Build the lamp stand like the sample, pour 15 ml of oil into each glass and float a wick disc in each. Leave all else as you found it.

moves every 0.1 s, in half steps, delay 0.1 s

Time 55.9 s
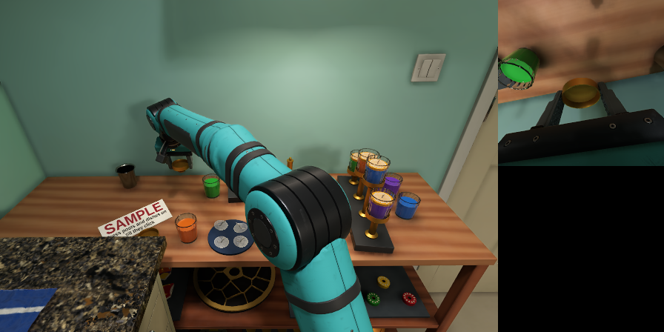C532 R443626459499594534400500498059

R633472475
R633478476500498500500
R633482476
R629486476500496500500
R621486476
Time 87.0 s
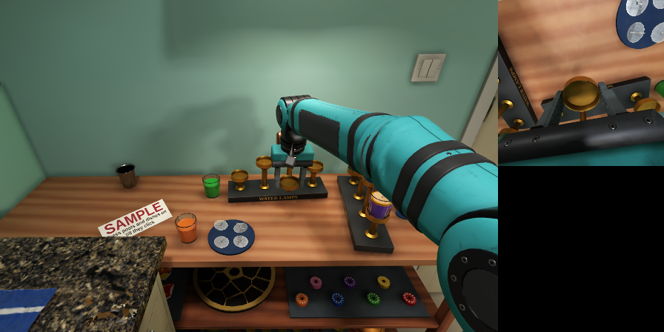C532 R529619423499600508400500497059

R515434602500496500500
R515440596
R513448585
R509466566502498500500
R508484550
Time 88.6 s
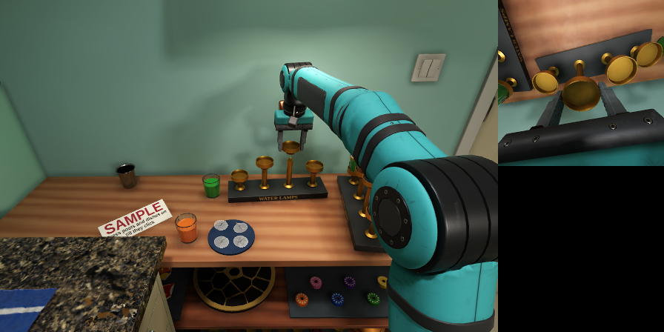C532 R534608452499600509400500495059

R502524496500500498500
R500522498
R500518498
R500512498
R500508498
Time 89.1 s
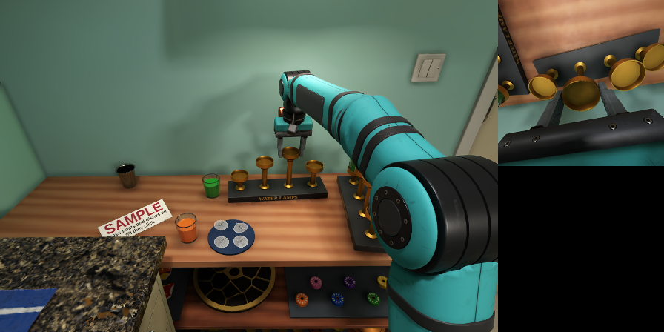C532 R534613452500600509400500495059

hold
hold
hold
hold
R500508498
R500516498
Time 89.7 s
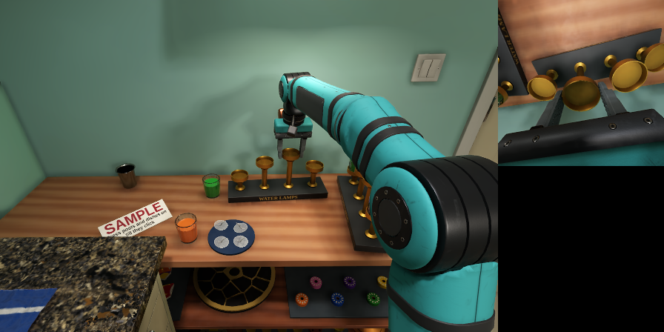C532 R534614452500600509400501495059

R500522498
R500526500
R500530500
R500532500
R500534500
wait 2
R500522500
R500512498
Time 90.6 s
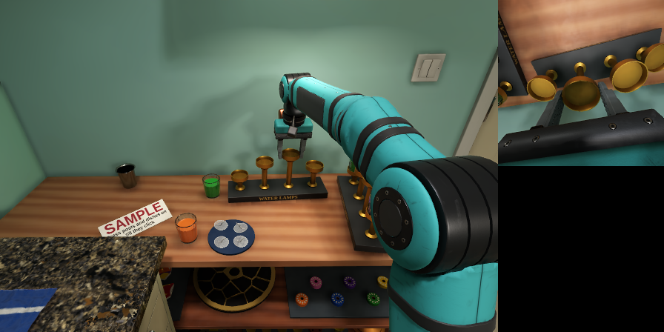C532 R534614452500600509400500495059

R500502498
R500494498
R500492498
hold
hold
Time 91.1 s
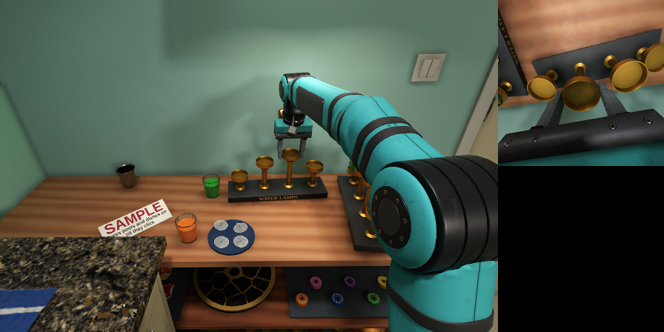C532 R534614452500600508400500495059

R500492498500498500520
hold
hold
hold
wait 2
R500482496
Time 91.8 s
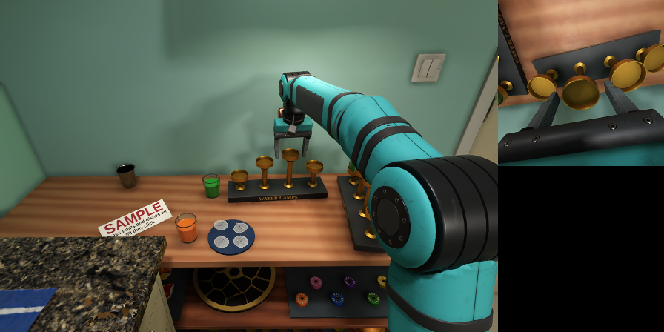C532 R534614452500600508400500494079

R500466496
R494450492
R485446487500502500500
R465456478
R446472469498502500500
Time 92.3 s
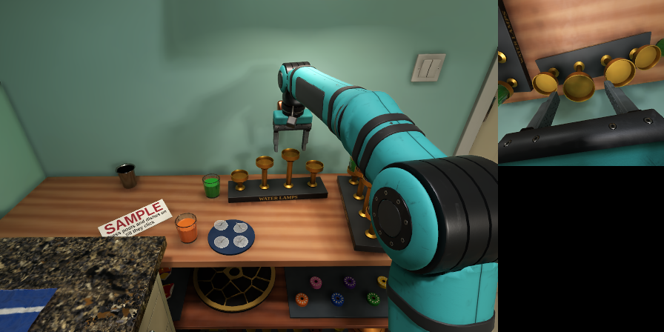C532 R532606451500600508400500495079

R420494458
R400510453496502500500
R384516456496502500500
R375514464494504502500
R369510477
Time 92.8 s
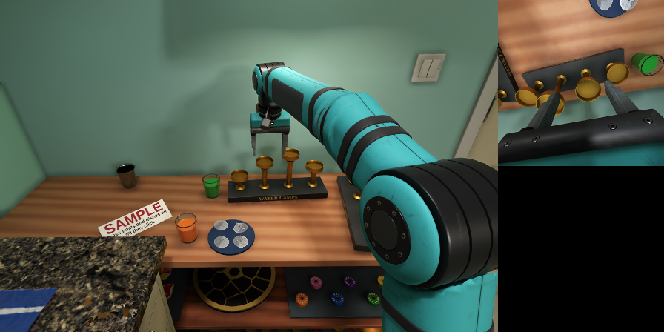C532 R513606443501600506400501496079

R368510489494504502500
R370520502
R374532513494504500500
R381548526
R391562534496504502500
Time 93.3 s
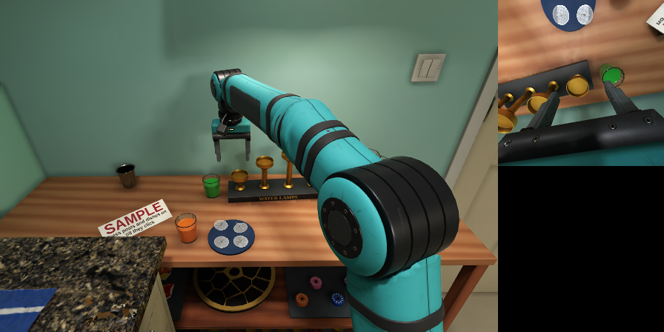C532 R485611442501600502400501499079

R410570535
R428570530498502502500
R454560518
R474546510
R490526504
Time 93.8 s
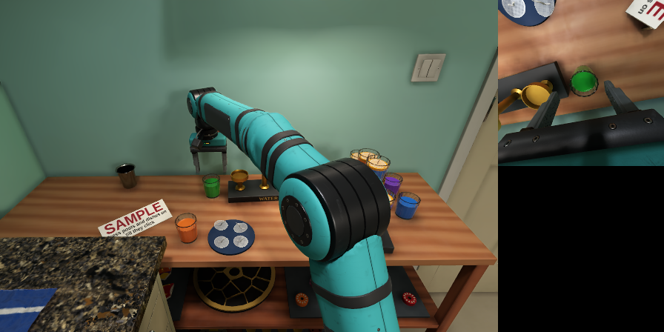C532 R467626449501600500400501500079

hold
R500500500500500500500
hold
hold
hold
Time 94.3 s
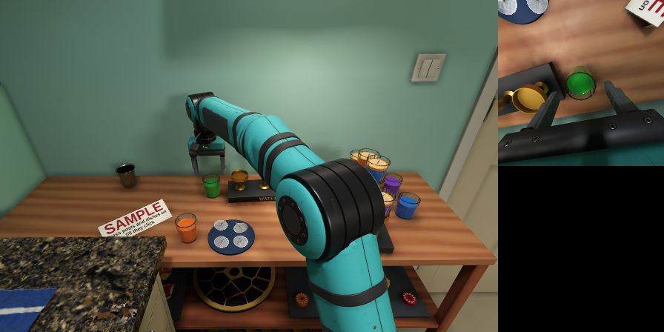C532 R466628449500600500400500500079

hold
R504496498
R506496498
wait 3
R502508498
R502522498
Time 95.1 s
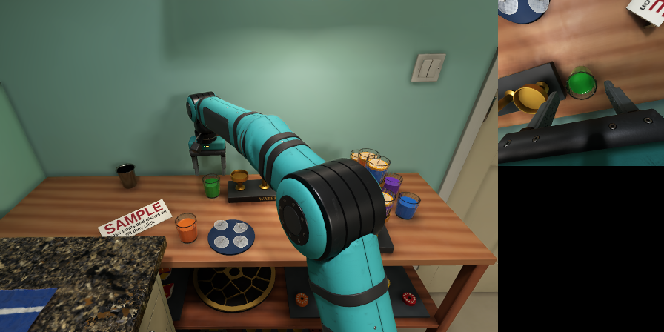C532 R467628449500600500400500500079

R502540498
R502548500
R502544498
R502536498
R502520498
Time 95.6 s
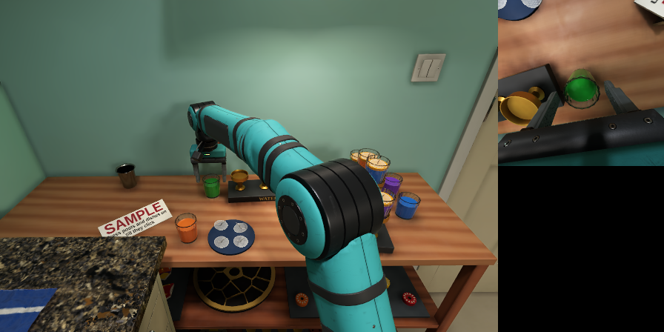C532 R467635449500600500400500500079

hold
hold
R502498498500500500475
hold
hold
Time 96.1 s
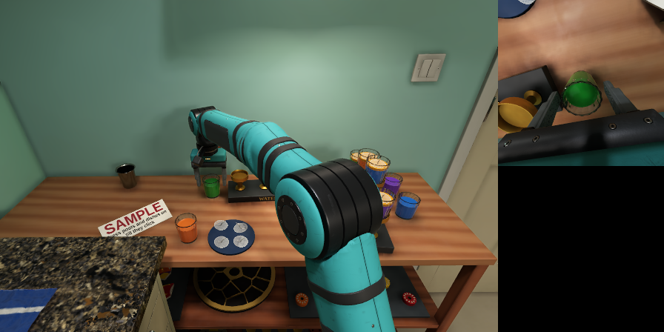C532 R467639449500600500400500500077

hold
hold
hold
R502486498
R502472498
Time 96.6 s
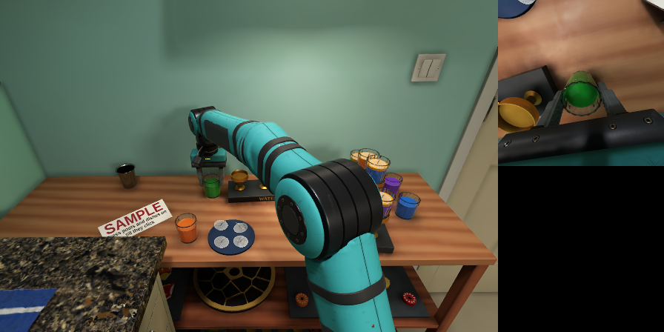C532 R467639449501600500400501500058

R504450496
R508434490
R518418478
R526408466500498500500
R536408458
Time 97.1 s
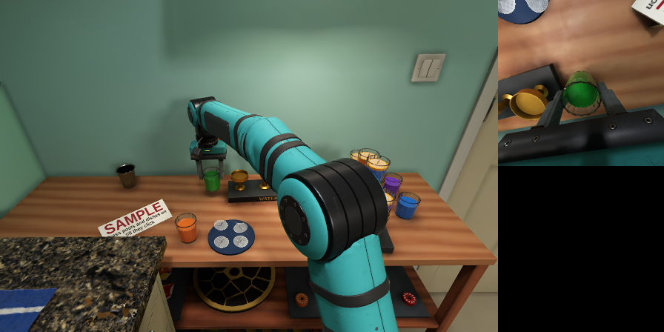C532 R468630448501600500400501500058

R540418456500498500500
R544438464500496500500
R546454472
R550470487500496500500
R552482499
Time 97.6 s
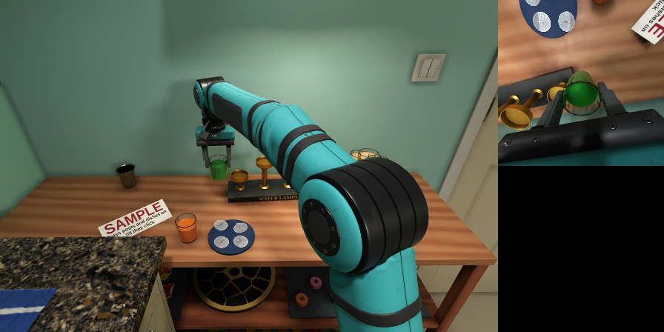C532 R475615441500600500400500498058

R556482515500496500500
R553478528
R547474535500496500500
R541478538
R531490533
